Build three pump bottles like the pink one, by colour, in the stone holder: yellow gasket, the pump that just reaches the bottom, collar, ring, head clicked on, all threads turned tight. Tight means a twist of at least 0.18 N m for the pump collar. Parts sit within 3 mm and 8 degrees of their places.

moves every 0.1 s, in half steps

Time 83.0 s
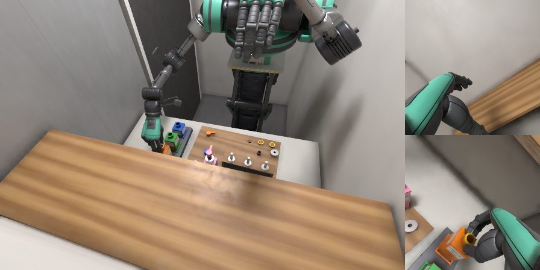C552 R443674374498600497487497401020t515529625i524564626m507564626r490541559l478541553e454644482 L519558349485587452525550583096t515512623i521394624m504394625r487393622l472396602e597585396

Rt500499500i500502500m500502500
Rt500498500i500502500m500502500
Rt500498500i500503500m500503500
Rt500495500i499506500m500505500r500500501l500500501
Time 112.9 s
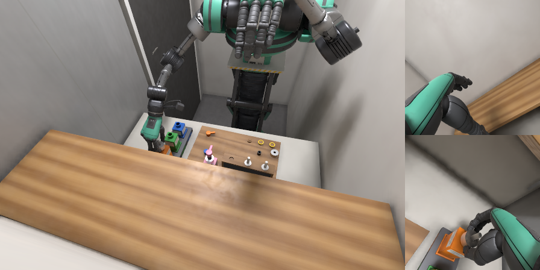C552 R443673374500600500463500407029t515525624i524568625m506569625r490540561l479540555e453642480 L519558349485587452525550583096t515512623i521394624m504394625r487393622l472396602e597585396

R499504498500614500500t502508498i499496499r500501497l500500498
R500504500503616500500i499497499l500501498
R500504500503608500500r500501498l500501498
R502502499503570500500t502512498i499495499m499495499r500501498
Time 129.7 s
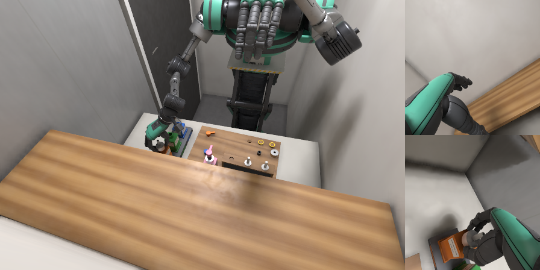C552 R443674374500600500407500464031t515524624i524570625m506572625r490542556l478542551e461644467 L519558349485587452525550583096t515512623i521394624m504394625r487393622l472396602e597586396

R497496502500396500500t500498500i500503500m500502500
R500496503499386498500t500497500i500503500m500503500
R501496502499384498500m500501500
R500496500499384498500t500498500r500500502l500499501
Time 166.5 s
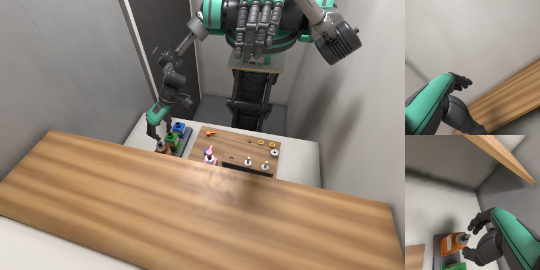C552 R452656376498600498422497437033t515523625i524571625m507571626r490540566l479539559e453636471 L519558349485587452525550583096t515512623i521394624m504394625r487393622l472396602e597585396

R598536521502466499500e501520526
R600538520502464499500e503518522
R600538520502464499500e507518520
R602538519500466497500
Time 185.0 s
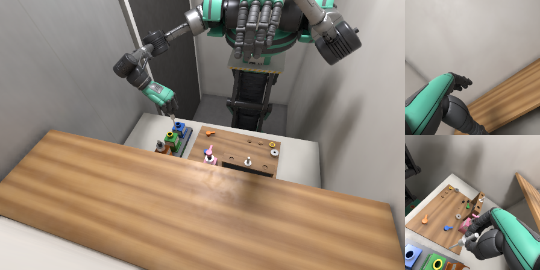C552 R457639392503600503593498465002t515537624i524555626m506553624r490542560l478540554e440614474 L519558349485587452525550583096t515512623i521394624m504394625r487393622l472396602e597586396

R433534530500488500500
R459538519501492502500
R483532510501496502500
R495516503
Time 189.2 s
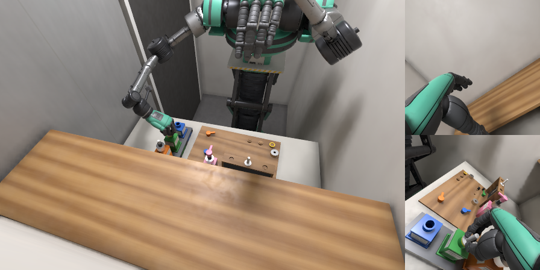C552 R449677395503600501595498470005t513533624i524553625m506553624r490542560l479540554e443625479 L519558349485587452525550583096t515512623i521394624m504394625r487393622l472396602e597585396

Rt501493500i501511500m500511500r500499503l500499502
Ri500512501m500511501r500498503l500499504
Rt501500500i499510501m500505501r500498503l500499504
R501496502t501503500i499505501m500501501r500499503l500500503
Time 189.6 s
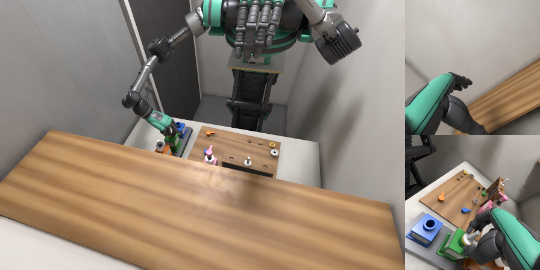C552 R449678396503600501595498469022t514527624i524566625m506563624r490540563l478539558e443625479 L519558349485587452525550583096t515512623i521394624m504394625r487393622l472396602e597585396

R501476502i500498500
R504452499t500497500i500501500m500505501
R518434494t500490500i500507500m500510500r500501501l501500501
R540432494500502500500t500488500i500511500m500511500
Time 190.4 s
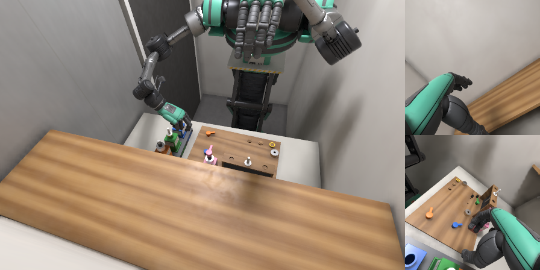C552 R468666392502600501594499465043t515518624i524576625m506576625r490540566l479539560e442623479 L519558349485587452525550583096t515512623i521394624m504394625r487393622l472396602e597586396

R605522482500508500500
R605520482498508501500
R603520483498508501500
R603522483500508500500
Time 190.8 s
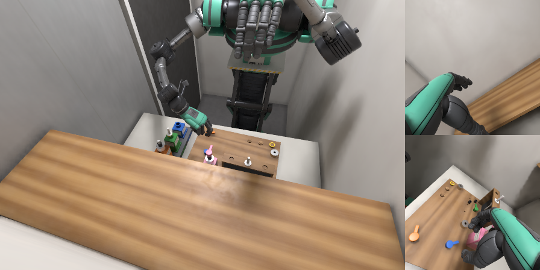C552 R486670389501600501592500460044t515518624i524576625m506576625r490540566l479539560e445628475 L519558349485587452525550583096t515512623i521394624m504394625r487393622l472396602e597586396

R603526483499508498500
R603530486497508500500e526520472
R600534493498510501500
R598538497498510501500
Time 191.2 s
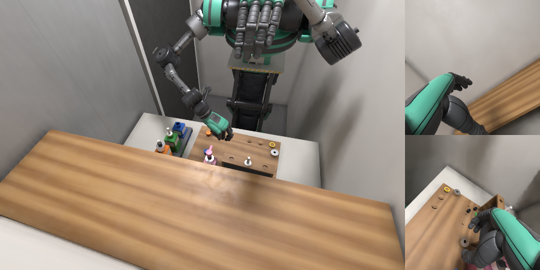C552 R510677385501600500589500454044t515517624i524576625m506576625r490540566l479539560e451633469 L519558349485587452525550583096t515512623i521394624m504394625r487393622l472396602e597585396

R598544499500510500500
R599542498500508500500
R600540495500508500500
R600538493498508501500
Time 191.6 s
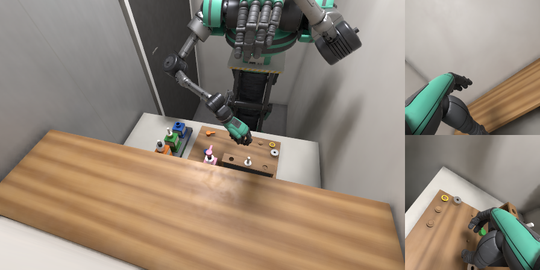C552 R531686385500600501586500449044t515517624i524576625m506576625r490540566l479539560e460639463 L519558349486587452525550583096t515512623i521394624m504394625r487393622l472396602e597585396

R600534493498508501500
R601530490498508501500
R601530487498510501500
R601530487498510501500
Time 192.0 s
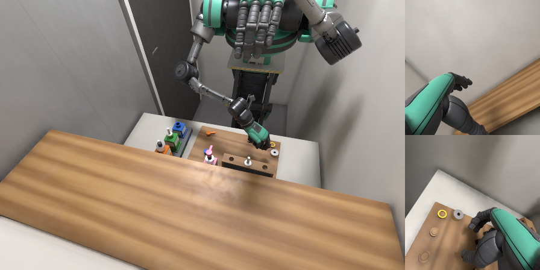C552 R549692383500600501583501444044t515517624i524576625m506576625r490540566l479539560e474645456 L519558349486587452525550583096t515512623i521394624m504394625r487393622l472396602e597585396

R597530488499508498500
R586530490499506498500
R561534493
R537534496498504501500
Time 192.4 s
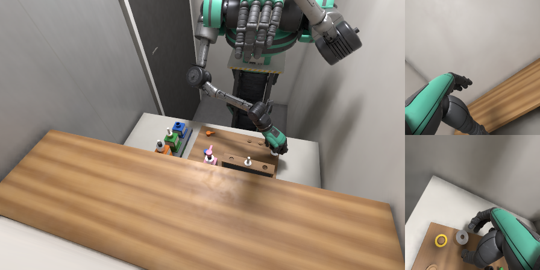C552 R568699380500600501580501440044t515517624i524576625m506576625r490540566l479539560e488648451 L519558349485587452525550583096t515512623i521394624m504394625r487393622l472396602e597585396

R514522500
R503508500
hold
hold
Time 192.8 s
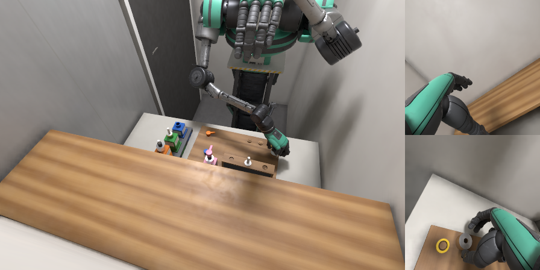C552 R571703380499600500579501439044t515517624i524576625m506576625r490540566l479539560e490649451 L519558349485587452525550583096t515512623i521394624m504394625r487393622l472396602e597585396

R500510500
R500520500
R500524500
R500522500
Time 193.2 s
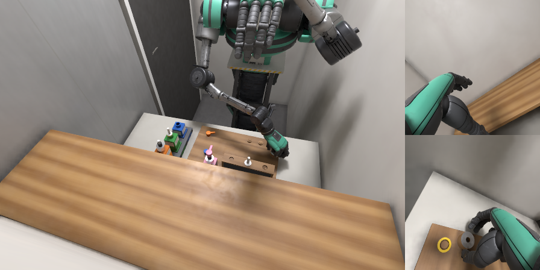C552 R571705380499600500579501439044t515517624i524576625m506576625r490540566l479539560e491649452 L519558349485587452525550583096t515512623i521394624m504394625r487393622l472396602e597585396

R500518500
R500516500
R500508500
hold
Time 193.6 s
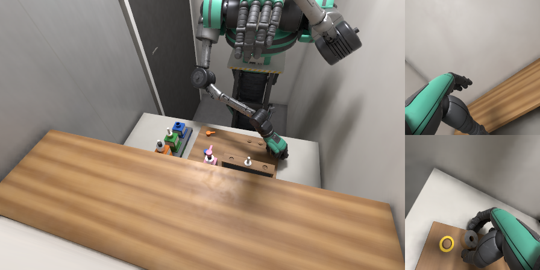C552 R571709380499600500579501439044t515517624i524576625m506576625r490540566l479539560e492650452 L519558349485587452525550583096t515512623i521394624m504394625r487393622l472396602e597585396

hold
Rt500506500i500495500m500495500
hold
Ri500495500m500495500
Rt500505500i500495500m500495500
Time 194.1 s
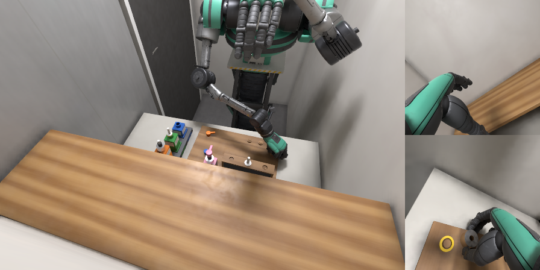C552 R571709380499600500579501439035t515522624i524572625m506572625r490540566l479539560e492650452 L519558349485587452525550583096t515512623i521394624m504394625r487393622l472396602e597585396

Rt500504500i500495500m500495500
Rt500499500i500495500m500495500
Rt500504499i500499499m500499499
Rt501510498i499498499m500498499r500500498l500500498
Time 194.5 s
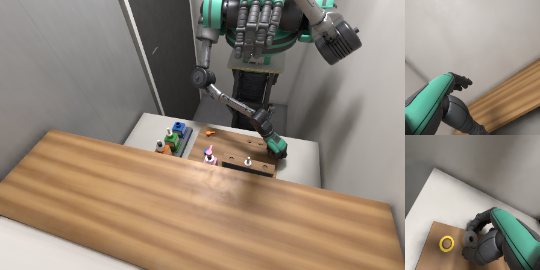C552 R571709380499600500579501439031t515522625i524568625m506568626r490540566l479539560e492650452 L519558349485587452525550583096t515512623i521394624m504394625r487393622l472396602e597585396

R500498500t501512498r500500497
R500492500i499496500m500496499l501500497
R500484500i500495499r500500497
R500478500t501508498m500495498r500500497l501500497
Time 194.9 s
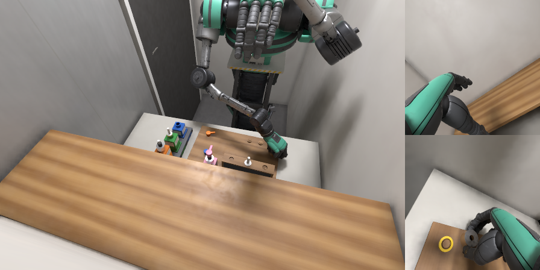C552 R571708380499600500579501439029t515525624i524570626m506570626r491540562l479539557e492650452 L519558349485587452525550583096t515512623i521394624m504394625r487393622l472396602e597585396

R500476500
R500474500r499500497l500500498
R500478500m500496499l500500498
Rr500501497l500500498
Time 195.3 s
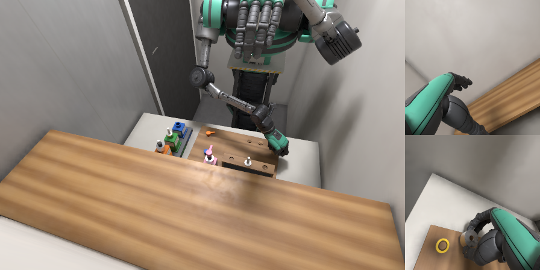C552 R571703380499600500579501439029t515524624i524569625m506569625r490540559l479539554e490649451 L519558349485587452525550583096t515512623i521394624m504394625r487393622l472396602e597585396

hold
Rr500501498l500501498
hold
R491492501500498500500
R473476504r499502499l500501499
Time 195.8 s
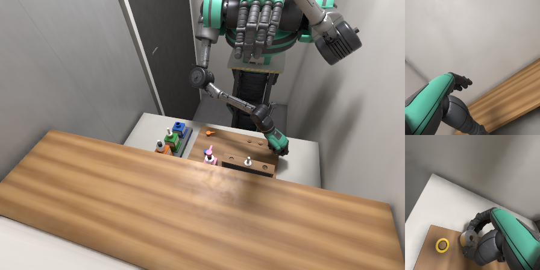C552 R570702380499600500579501439029t515525624i524569625m506569625r490541557l479540552e490649451 L519558349485587452525550583096t515512623i521394624m504394625r487393622l472396602e597585396

R449464507500496500500e449486507
R422462511500494500500e430482515
R405464511502492499500e423480523
R399466513502492499500e425478529
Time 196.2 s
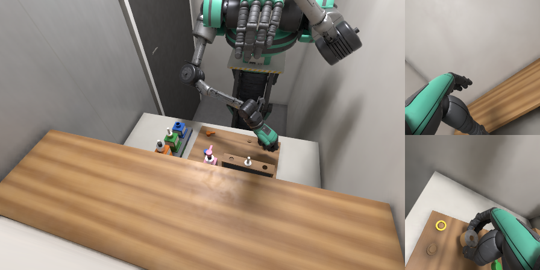C552 R556695382499600500582500442029t515525624i524569625m506569625r490543556l478541551e477646454 L519558349485587452525550583096t515512623i521394624m504394625r487393622l472396602e597586396

R399466513500490500500
R399464513500490500500
R400464514503492500500
R399464513503492500500
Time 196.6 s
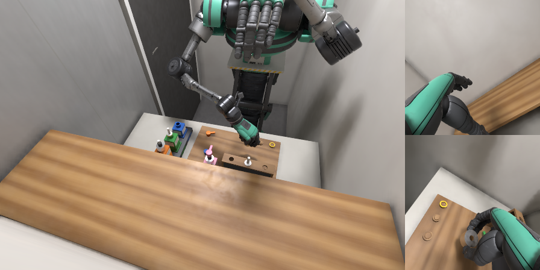C552 R535687385500600500585500447029t515525624i524569625m506569625r490543556l478541551e463641462 L519558349485587452525550583096t515512623i521394624m504394625r487393622l472396602e597585396

R399464513501492502500
R400464512500492500500
R400466512500492500500
R399466513502492499500
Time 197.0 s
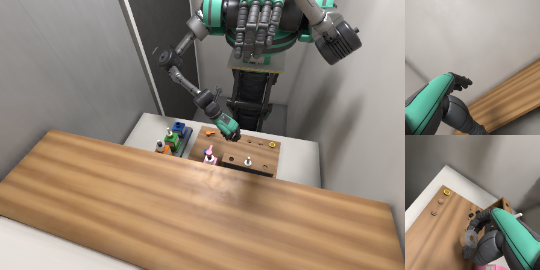C552 R515680387500600499588500452029t515525624i524569625m506569625r490543556l478541551e452634469 L519558349485587452525550583096t515512623i521394624m504394625r487393622l472396602e597585396

R399466513503492500500
R399464513501490502500
R400464512501490502500
R400466512500492500500
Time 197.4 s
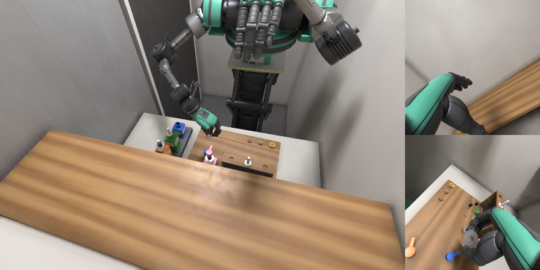C552 R494673390499600500591501458029t515525624i524569625m506569625r490543556l478541551e445628476 L519558349485587452525550583096t515512623i521394624m504394625r487393622l472396602e597585396

R402466513502492499500
R400466514503492500500e478468518
R399464513501492502500
R400464512500492500500
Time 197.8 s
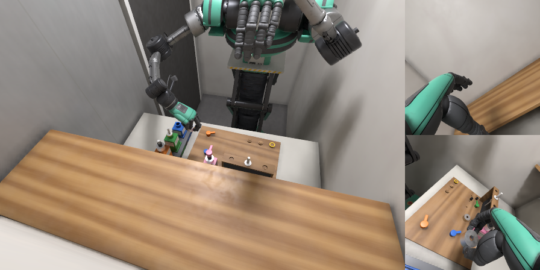C552 R473665393500600500593500463029t515525624i524569625m506569625r490543556l478541551e441622480 L519558349485587452525550583096t515512623i521394624m504394625r487393622l472396602e597586396

R403464512500492500500
R408470511501492502500
R423480508501494502500
R441496507500496500500
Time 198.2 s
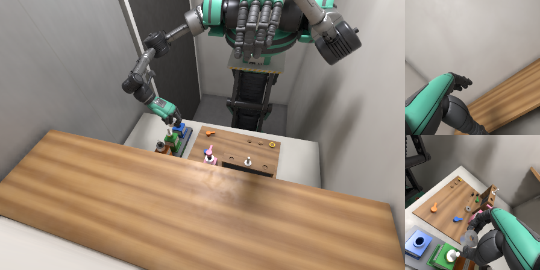C552 R454659395500600500595500469029t515525624i524569625m506569625r490543556l478541551e440619481 L519558349485587452525550583096t515512623i521394624m504394625r487393622l472396602e597586396

R465504505500496500500
R485504503501498502500
hold
hold
